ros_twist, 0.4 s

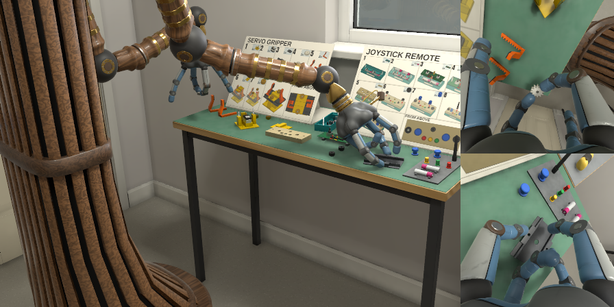R 645 -530 18, 19 -61 -77, -95 -30 0, 65, tips 0 -38 178, 42 0 179, 1 46 181, 26 0 114. L 573 215 100, -2 0 -100, -33 -95 0, 21, tips 0 21 162, 121 0 175, 0 -20 162, -116 0 177. Base. Camera -637 -1315 629, 61 70 -37, 74 -67 -6

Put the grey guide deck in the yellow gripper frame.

right_twist: {linear: {x: 0.000, y: -0.001, z: 0.001}, angular: {x: 0.00, y: 0.00, z: 0.00}}
right_gripper: {position: 0.063}
right_thumb: {thumb_x: 0.000, thumb_y: -0.006, thumb_z: 0.003}
right_index: {index_x: 0.000, index_y: 0.000, index_z: 0.000}
right_middle: {middle_x: 0.000, middle_y: 0.000, middle_z: 0.000}
right_ring: {ring_x: 0.000, ring_y: 0.000, ring_z: 0.000}
left_twist: {linear: {x: 0.000, y: 0.000, z: 0.000}, angular: {x: 0.00, y: 0.00, z: 0.00}}
left_gripper: {position: 0.006}
left_thumb: {thumb_x: 0.000, thumb_y: 0.000, thumb_z: 0.000}
left_index: {index_x: 0.000, index_y: 0.000, index_z: 0.000}
left_middle: {middle_x: 0.000, middle_y: 0.000, middle_z: 0.000}
left_ring: {ring_x: 0.000, ring_y: 0.000, ring_z: 0.000}
cmd_vel: {linear: {x: 0.000, y: 0.000}, angular: {z: 0.000}}
